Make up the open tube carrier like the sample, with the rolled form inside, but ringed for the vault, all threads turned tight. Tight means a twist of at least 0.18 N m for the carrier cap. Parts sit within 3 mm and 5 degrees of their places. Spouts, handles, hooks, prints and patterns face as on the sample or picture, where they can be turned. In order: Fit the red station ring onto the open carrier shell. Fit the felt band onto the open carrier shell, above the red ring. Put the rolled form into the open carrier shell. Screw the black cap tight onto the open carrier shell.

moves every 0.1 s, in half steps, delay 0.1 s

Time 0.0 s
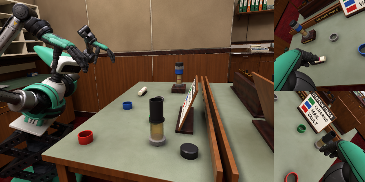C515 R434515405500600501600500509096t515488623i521606624m504606625r487607622l472604602e352526393 L442519522500600500400500491096t515512623i521394624m504394625r487393622l472396602e400513593

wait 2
R500502500 L500502500
Re495496493 Le497492505
Re492490489 L502502501e494484511
R500498500e490486486 Le492478511
Re490488484 Le494478512
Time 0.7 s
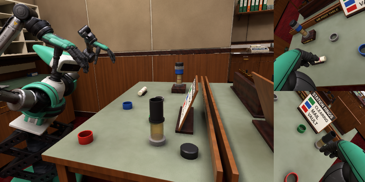C515 R434515405500600501600500509096t515488623i521606624m504606625r487607622l472604602e351525392 L443519522501600500400501491096t515512623i521394624m504394625r487393622l472396602e399511594

R503504499e489486483 L500504500e491474513
Re489486483 Le489470512
Re488484485 Le489468512
Re488482485 Le487466511
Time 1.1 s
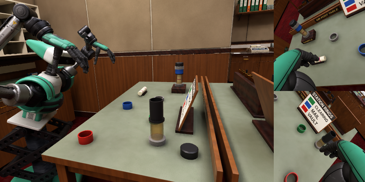C515 R434516405500600501600500509096t515488623i521606624m504606625r487607622l472604602e348523388 L443520522501600500400501491096t515512623i521394624m504394625r487393622l472396602e397505596

R500500500e485480485 Le487466511
Re483474489 Le488466510
Re480470492 L499500502e488466510
R500500500e476466494 Le486466509
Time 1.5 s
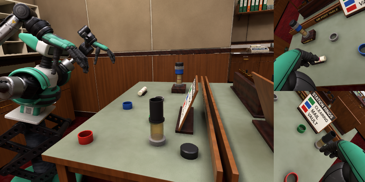C515 R434516405500600501600500509096t515488623i521606624m504606625r487607622l472604602e345518386 L443520522501600500400501491096t515512623i521394624m504394625r487393622l472396602e394498598

R500498500e475462496 L498500499e487466507
Re474460498 Le488468505
Re476460499 Le488468505
Re479462498 L499498502e490470506
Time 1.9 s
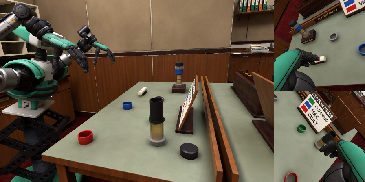C515 R434516405500600501600500509096t515488623i521606624m504606625r487607622l472604602e340510385 L442520522501600500400501491096t515512623i521394624m504394625r487393622l472396602e392490600

R500498500e481466497 Le491474504
R500496500498500499500e485472499 Le492478503
Re491482500 Le495486502
L500498500
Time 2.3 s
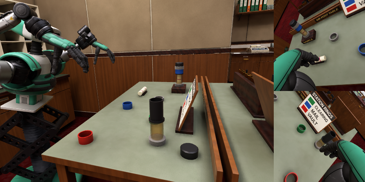C515 R434516405500600501600500510096t515488623i521606624m504606625r487607622l472604602e336503384 L442519522501600500400501491096t515512623i521394624m504394625r487393622l472396602e390485601

Re496494500 Le498494499
hold
hold
hold
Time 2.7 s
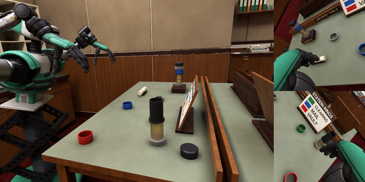C515 R434516405500600501600500510096t515488623i521606624m504606625r487607622l472604602e335501384 L443519522501600500400501491096t515512623i521394624m504394625r487393622l472396602e389483601

hold
R498500499
R501512498500498500500t500506501i500494501m500494500r500494500l500496502
R503530499500494500500t500511501i500489501m500488500r500488500l500491504
R506558497500488500500t500511501i500488501m500488500r500488500
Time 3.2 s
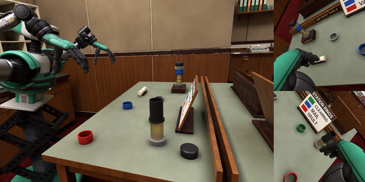C515 R434517404500600500600500510096t515489624i521604625m504605625r487605622l472603603e334501384 L442519522501600500400500491096t515512623i521394624m504394625r487393622l472396602e389483601

R510584494500484500500t500511500i500490500m500488500r500489500
R513600493500482500500t500509501i500496500m500498500r500495500l501495502
R512606495498480499500t500501500i500500499m500499500r500499500l501495503
R513608493498478499500t500503500i500499500m500499500r500498500
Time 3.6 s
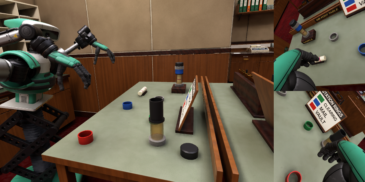C515 R436534404499600501598500521071t515504625i521590626m504591625r488591622l472595607e332502384 L442519522501600500400501491096t515512623i521394624m504394625r487393622l472396602e389483601

R512608495500478500500t500515499i500492500m500494499l500498501
R512604495500480500500t500500499i500498500m500498500
R512596495498482499500t500496500m500499500
R509572496498486499500
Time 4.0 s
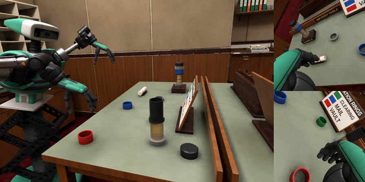C515 R438557402500600501593500536059t515513624i521586625m504588625r488589622l473591609e334504384 L442519522501600500400501491096t515512623i521394624m504394625r487393622l472396602e389483601

R504544497500492500500i500501500
R501518498
R500504500
hold
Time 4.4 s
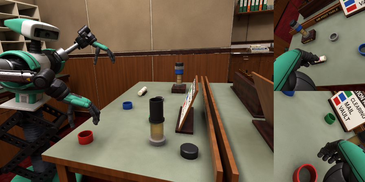C515 R440568402500600500591500542069t515505625i521589625m504588625r488589622l473591609e337506383 L442519522501600500400501491096t515512623i521394624m504394625r487393622l472396602e389483601

hold
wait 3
R499496502
hold
hold
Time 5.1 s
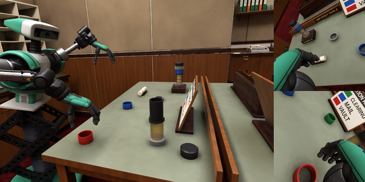C515 R440568402500600500591500542069t515505625i521589625m504588625r488589622l473591609e337506383 L442519522501600500400501491096t515512623i521394624m504394625r487393622l472396602e389483601

hold
R497512501
R496526503
R498542504
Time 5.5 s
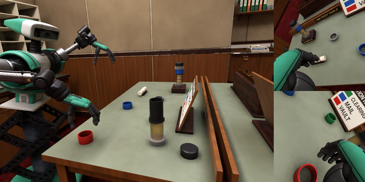C515 R439569402500600500591500542069t515505625i521589625m504588625r488589622l473591609e337506383 L442519522501600500400501491096t515512623i521394624m504394625r487393622l472396602e389483601

R498550504t500502500i500496500m500497500r500497500l500496501
R498546504t500507500i500494500m500495500r500495500l500494501
R499534502t500509500i500494500m500495500r500495500l500494500
R500516500t500504500i500494500m500495500r500495500l500496500
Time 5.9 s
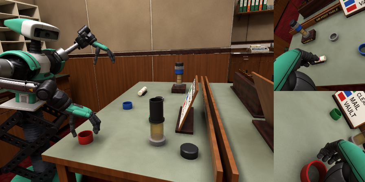C515 R439579403500600500591500542060t515509625i521584625m504585625r488585622l473585610e338507383 L442519522501600500400501491096t515512623i521394624m504394625r487393622l472396602e389483601

Rt500503500m500495500r500495500l500498500
Ri500499500m500499500r500494500l500496500
Rt500507499i500498500
hold
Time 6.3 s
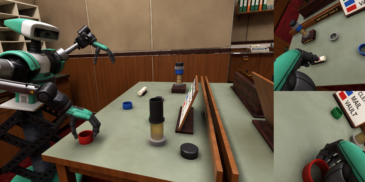C515 R439580403500600500591500542054t515512625i521580625m504582625r488579622l473580609e339507382 L442519522501600500400501491096t515512623i521394624m504394625r487393622l472396602e389483601

R500492500500498500500t500507500i500496500m500497500r500498500l500498500
R500480500500494500500t500506500i500495500m500496500r500498500l500498500
R499458502500488500500i500494500r500498500l500498500
R501430503500482500500t501507499r500498500
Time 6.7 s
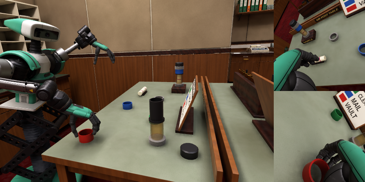C515 R439577403500600500590500544053t515513625i521580625m504582626r488576622l473578609e338507383 L442519522501600500400501491096t515512623i521394624m504394625r487393622l472396602e389483601

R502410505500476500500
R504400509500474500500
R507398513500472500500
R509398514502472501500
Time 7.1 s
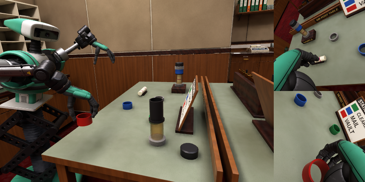C515 R440558404500600500580500560052t516513624i521579626m504581626r488575622l473577609e338508382 L442519522501600500400501491096t515512623i521394624m504394625r487393622l472396602e389483601

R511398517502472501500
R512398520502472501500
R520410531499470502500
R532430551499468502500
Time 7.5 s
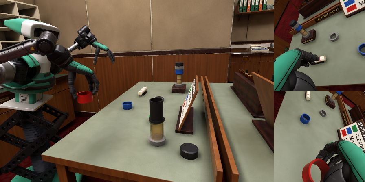C515 R442536408501600500566500576052t516513624i521579626m504581626r488575622l473577609e347511382 L442519522501600500400501491096t515512623i521394624m504394625r487393622l472396602e389483601

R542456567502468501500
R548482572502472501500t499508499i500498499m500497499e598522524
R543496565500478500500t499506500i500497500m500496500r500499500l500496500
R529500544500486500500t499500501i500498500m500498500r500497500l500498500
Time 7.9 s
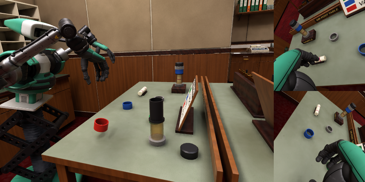C515 R452528422500600500547500588042t515520624i521575625m504579625r488575622l473577609e368518385 L443519522501600500400501491096t515512623i521394624m504394625r487393622l472396602e389483601

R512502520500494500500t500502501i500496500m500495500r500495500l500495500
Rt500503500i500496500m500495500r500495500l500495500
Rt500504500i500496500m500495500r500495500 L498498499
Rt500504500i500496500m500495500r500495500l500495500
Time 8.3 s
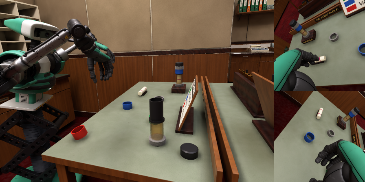C515 R454529426500600500543500590033t515523624i521571625m504573625r488569622l472571609e375519388 L442519522501600500400501491096t515512623i521394624m504394625r487393622l472396602e389483601

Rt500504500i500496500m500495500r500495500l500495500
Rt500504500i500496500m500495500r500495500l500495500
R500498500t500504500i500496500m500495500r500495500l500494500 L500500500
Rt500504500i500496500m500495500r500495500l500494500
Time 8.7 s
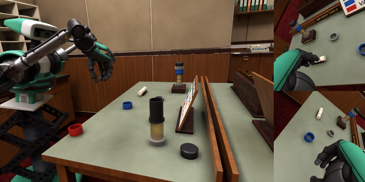C515 R454529426500600500543500590023t515528624i521566625m504567625r488563622l472565609e375519388 L442519522501600500400501491096t515512623i521394624m504394625r487393622l472396602e389483601

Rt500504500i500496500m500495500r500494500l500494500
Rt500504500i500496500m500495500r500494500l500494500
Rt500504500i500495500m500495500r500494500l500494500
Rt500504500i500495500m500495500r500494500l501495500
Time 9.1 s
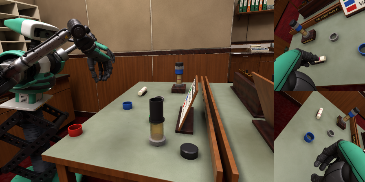C515 R454528426500600500543500590013t515533624i521561625m504561625r488556622l472557609e375519388 L442519522501600500400501491096t515512623i521394624m504394625r487393622l472396602e389483601

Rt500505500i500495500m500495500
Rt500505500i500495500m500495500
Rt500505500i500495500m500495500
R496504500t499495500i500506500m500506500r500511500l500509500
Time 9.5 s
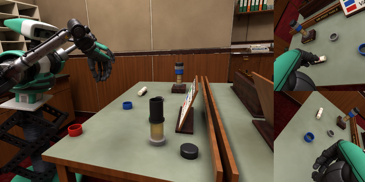C515 R454528426500600500543500590001t516538624i521554626m504554625r488551622l473553609e375519388 L442519522501600500400501491096t515512623i521394624m504394625r487393622l472396602e389483601

R488514498t499488500i500513500m500511500r500517501l499513500
R476528494t500483500i500517500m500516500r500519500l500515500
R459550488t500482500i500518500m500516500r500517499l500515500
R442568486500498500500t500482500i500518500m500517500r500517499l500519500
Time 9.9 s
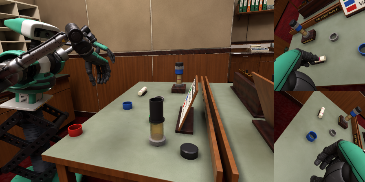C515 R451533425500600500543500590027t515526625i521568626m504567625r488569622l472568610e371519386 L443519522501600500400501491096t515512623i521394624m504394625r487393622l472396602e389483601

R434576484t500482500i500517500m500516500r500513500l499520499
R433580485m500513500r500512500l500514499
R433582485500498500500r500507500
R434580484
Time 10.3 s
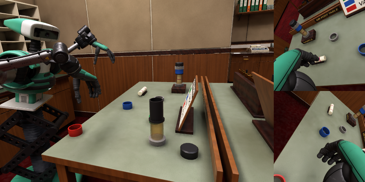C515 R437550422500600500543500590065t515506625i521587626m504586625r487587622l472590609e351513382 L442519522501600500400501491096t515512623i521394624m504394625r487393622l472396602e389483601

R436576485e434474506
R444568487
R460548490
R478528495
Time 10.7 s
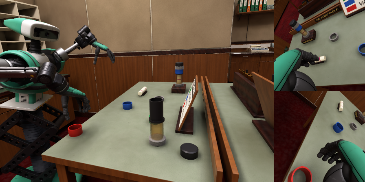C515 R424566419500600500542500591068t515505625i521588626m504588625r487589622l472590609e336506383 L442519522501600500400501491096t515512623i521394624m504394625r487393622l472396602e389483601

R492510498
hold
hold
R500512500
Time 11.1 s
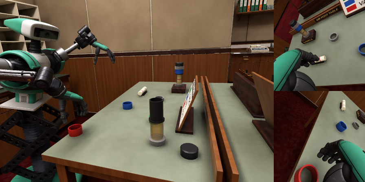C515 R422568418500600500542500591068t515505625i521588626m504588625r487589622l472590609e334505383 L442519522501600500400501491096t515512623i521394624m504394625r487393622l472396602e389483601

R498526499
R498542499498498499500
R500548500t500502500i500498500m500497500r500498500l500498500
R500544500500500500500t500508500i500496500m500495500r500495500l500496500
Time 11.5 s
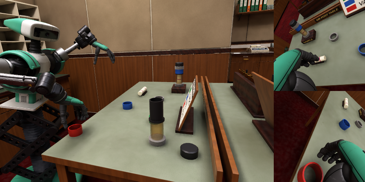C515 R422575418500600500542500591068t515505625i521588626m504588625r487589622l472590609e335505383 L442519522501600500400501491096t515512623i521394624m504394625r487393622l472396602e389483601

R500532500t500504500i500496500m500495500l500495500
R500516500t500504500i500496500m500495500r500495500l500495500
Rt500503500i500496500m500496500r500495500l500496500
R498500499i500496500
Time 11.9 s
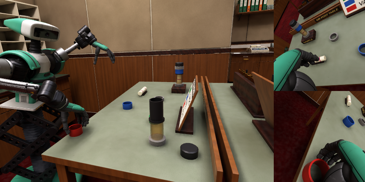C515 R422580418500600500542500591057t515510625i521583626m504582625r487583622l472583609e337506383 L442519522501600500400501491096t515512623i521394624m504394625r487393622l472396602e389483601

Rt500499500i500495500m500499500r500495500l500496500
Ri500495500r500495500l500495500
Rt500500499i500499500r500495500
Rt500506500i500499500m500499500
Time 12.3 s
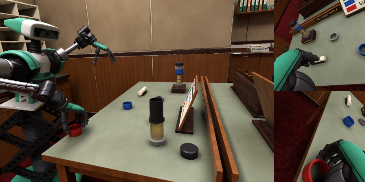C515 R422581418500600500542500591055t515509625i521578626m504581625r488577622l472578609e337506383 L442519522501600500400501491096t515512623i521394624m504394625r487393622l472396602e389483601

Rt501512499i500498499m500498499
Rt501513499i500495499m500497499
R500496500m500496499
R502486501t500511499i499492499m500494499r500498500l500498500
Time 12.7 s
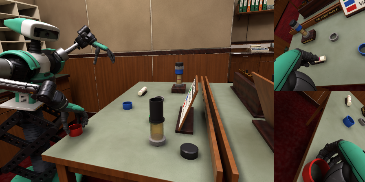C515 R422581418500600500542500591052t516513624i521579625m504581625r488575622l472577609e337506383 L442519522501600500400501491096t515512623i521394624m504394625r487393622l472396602e389483601

R504468502
R518444505
R534424509r500498499
R549416514
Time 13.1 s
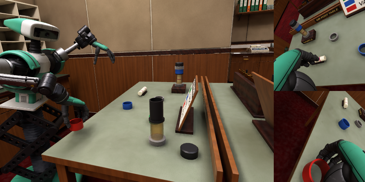C515 R424572419500600500542500591052t515513624i521579625m504580625r487574622l472575609e337506383 L442519522501600500400501491096t515512623i521394624m504394625r487393622l472396602e389483601

R557414516
R561414516
R561414516
R561414518500502500500
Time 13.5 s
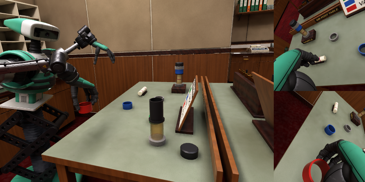C515 R437553422500600500541500591052t515512624i521579625m504580625r487573621l472575609e347511382 L442519522501600500400501491096t515512623i521394624m504394625r487393622l472396602e389483601

R559414517
R557418516
R553426514503500499500
R539444511
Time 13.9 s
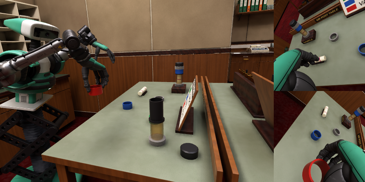C515 R450535425500600500542500591052t515512624i521579625m504580625r487573621l472575609e365518384 L442519522501600500400501491096t515512623i521394624m504394625r487393622l472396602e389483601

R523464508500500500500
R510484503
Rt499512499i500493500r500500501
hold
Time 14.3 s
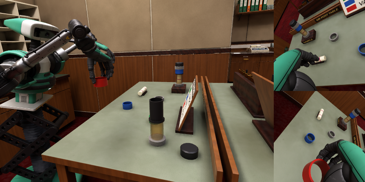C515 R454529427500600500542500591052t515512624i521579625m504580625r487573621l472575609e376520388 L442519522501600500400501491096t515512623i521394624m504394625r487393622l472396602e389483601

hold
Rr500498499
hold
hold
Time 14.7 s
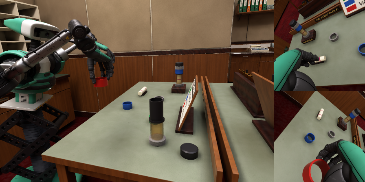C515 R454529427500600500542500591052t515512624i521578626m504580625r487573622l472575609e376520388 L442519522501600500400501491096t515512623i521394624m504394625r487393622l472396602e389483601

hold
B501499500
B505496500
B511492500
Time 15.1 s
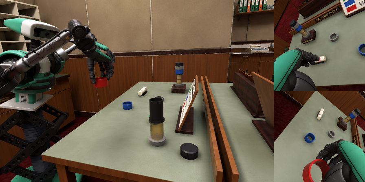C515 R454529426500600500542500591052t515512624i521578626m504580625r487573621l472575609e376520388 L443519522501600500400501491096t515512623i521394624m504394625r487393622l472396602e389483601

B517488500
B523485500
R504504497 B527481500
B531478501
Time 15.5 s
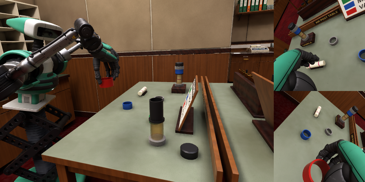C515 R463529422500600500542500591052t515512624i521578626m504580625r487573621l472575609e383520384 L451519517501600500400501491096t515512623i521394624m504394625r487393622l472396602e396483597

B534476501
B537474501
B538473500
B539473500
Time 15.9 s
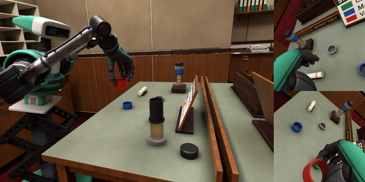C515 R479529413500600500541500591052t515512624i521578626m504580625r487573621l472575609e398520375 L467519508501600500400501491096t515512623i521394624m504394625r487393622l472396602e411483588

B539473500
B537474501
B535475501
B532477500
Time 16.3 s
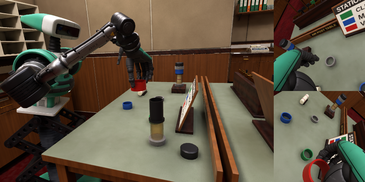C515 R497529403500600500541500591052t515512624i521578626m504580625r487573621l472575609e416520365 L485520499500600500400500491096t515512623i521394624m504394625r487393622l472396602e429483578

B528480500
B524484500
B519487501
B513491500
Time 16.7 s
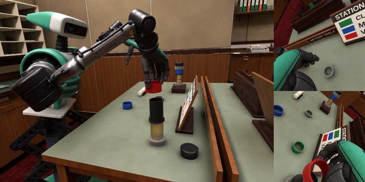C515 R509529395500600500541500591052t515512624i521578626m504580625r487573621l472575609e429520358 L497519491500600500400500491096t515512623i521394624m504394625r487393622l472396602e442483570

B507495500
hold
hold
Rt501513499r500499500
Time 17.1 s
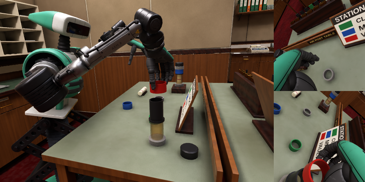C515 R512529394500600500541500591052t515512624i521578626m504580625r487573621l472575609e433520355 L500519490500600500400500490096t515512623i521394624m504394625r487393622l472396602e446483568

hold
hold
hold
hold
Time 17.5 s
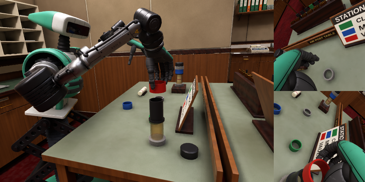C515 R512529394500600500541500591052t515512624i521578626m504580625r487573622l472575609e433520355 L500519490501600500400501490096t515512623i521394624m504394625r487393622l472396602e446483568

hold
R496506498
R495516497499500502500
R493522496
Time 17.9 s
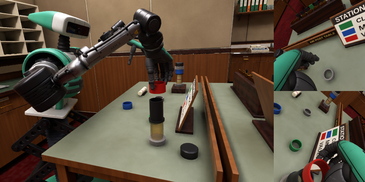C515 R511530394500600500541500591052t515512624i521578626m504580625r487573622l472575609e433520355 L499519490501600500400501490096t515512623i521394624m504394625r487393622l472396602e446483568

R494524495501500503500
R496524495
R496526498
R498528499
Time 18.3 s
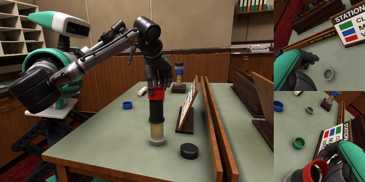C515 R510536393498600500541500591052t515512624i521578626m504580625r487573622l472575609e430520354 L499519490501600500400501490096t515512623i521394624m504394625r487393622l472396602e446483568

R500532500
R500540500
R500552500
R500556500
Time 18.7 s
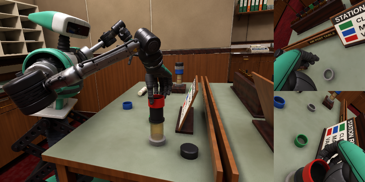C515 R510544393498600500541500591052t515512624i521578626m504580625r487573622l472575609e427521353 L500519490501600500400501490096t515512623i521394624m504394625r487393622l472396602e446483568

R500554500
R500542500
R500528500
R500514500
